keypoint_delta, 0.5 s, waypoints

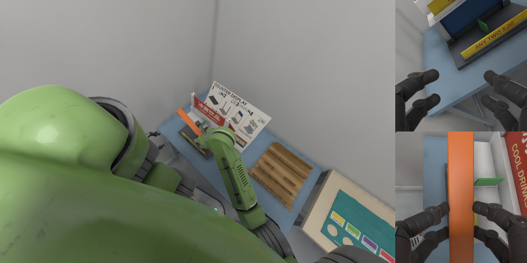R 25 595 306, -21 84 50, 74 -20 65, 25, tips 19 -20 146, 18 21 146, -18 20 146, -18 -21 146. L -231 714 339, 62 52 59, 35 49 -80, 57, tips 19 36 146, 18 -36 146, -18 -36 147, -18 36 146. Base. Camera 842, 0 87 49, 100 0 0

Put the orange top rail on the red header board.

R533407609534522452511534436t500532482i500456473m500457474r500543474 L500501501501502496498497503t500500500i500500500m500500500r500500500 B500500500
